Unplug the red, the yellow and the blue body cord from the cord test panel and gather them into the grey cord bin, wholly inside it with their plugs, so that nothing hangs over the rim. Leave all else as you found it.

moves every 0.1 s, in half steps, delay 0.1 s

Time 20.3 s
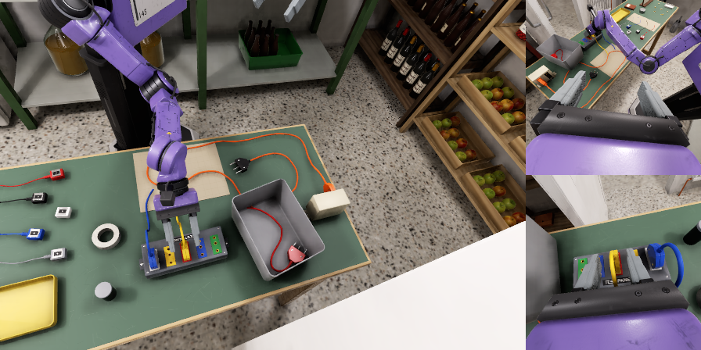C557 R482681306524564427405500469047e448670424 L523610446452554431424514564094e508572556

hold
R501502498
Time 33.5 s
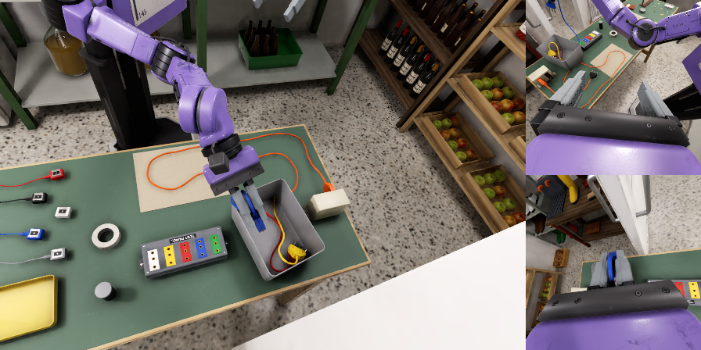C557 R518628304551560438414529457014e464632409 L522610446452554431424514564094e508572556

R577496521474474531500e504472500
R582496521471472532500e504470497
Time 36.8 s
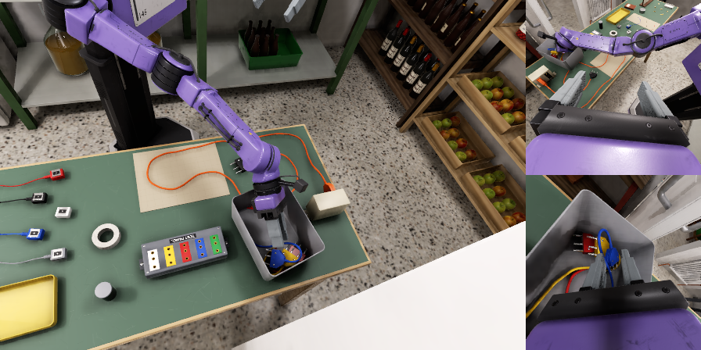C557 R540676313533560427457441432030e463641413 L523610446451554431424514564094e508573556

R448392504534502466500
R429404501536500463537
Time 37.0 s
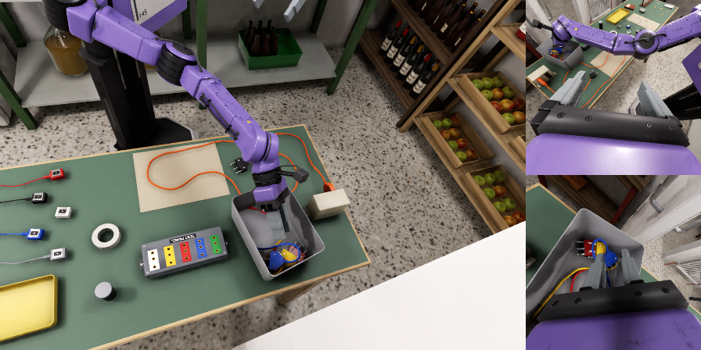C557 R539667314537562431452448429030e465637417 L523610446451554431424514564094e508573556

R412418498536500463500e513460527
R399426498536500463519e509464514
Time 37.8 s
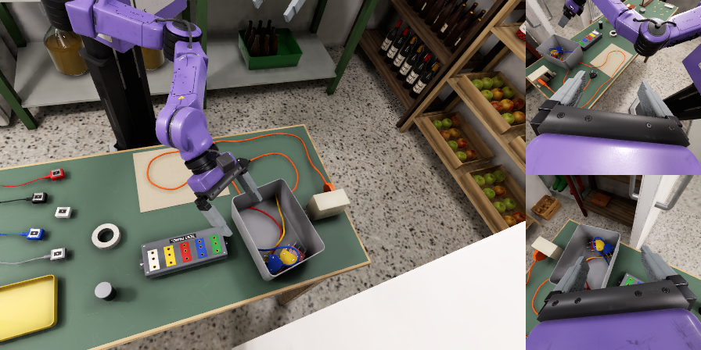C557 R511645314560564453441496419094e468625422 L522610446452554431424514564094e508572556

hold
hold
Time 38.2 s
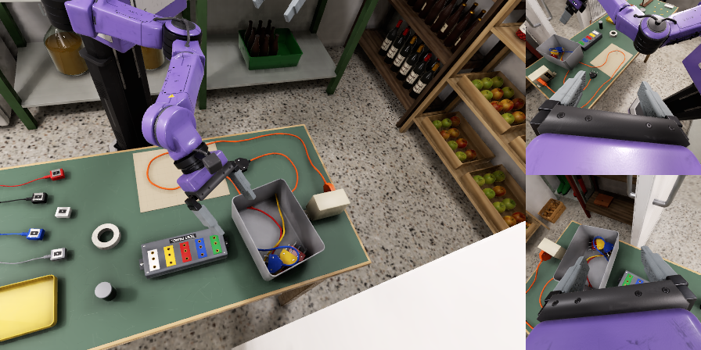C557 R509644313562564455441500419094e468624421 L523610446452554431424514564094e508572556

hold
hold
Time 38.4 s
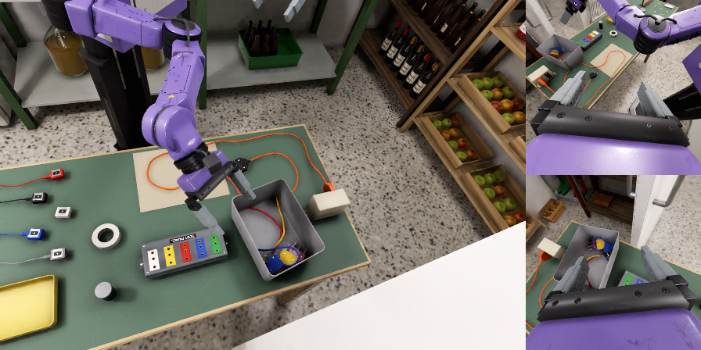C557 R509644313562564455441500419094e468624421 L523610446452554431424514564094e508572556

hold
hold
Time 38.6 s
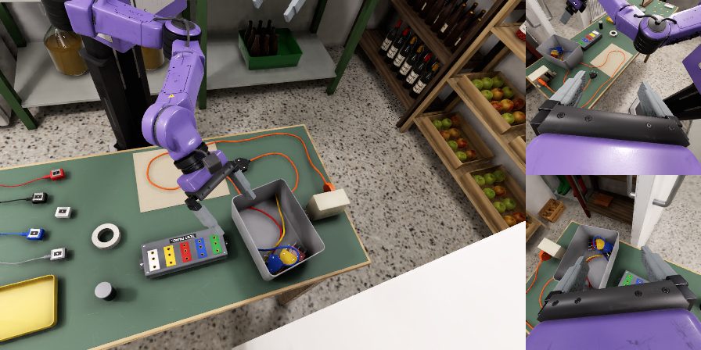C557 R509643313562564455441500419094e468624421 L522610446452554431424514564094e508572556

hold
hold
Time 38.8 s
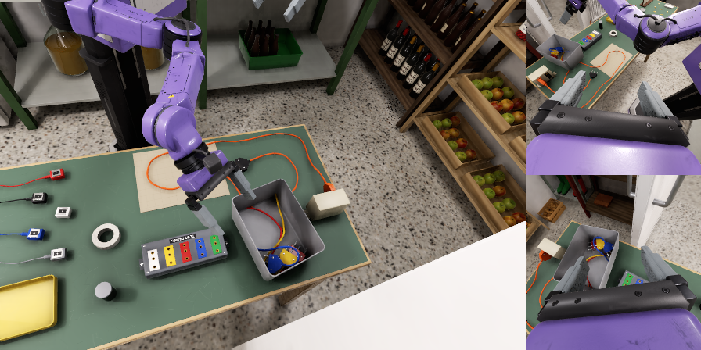C557 R509644313562564455441500419094e468624421 L523610446452554431424514564094e508572556

done
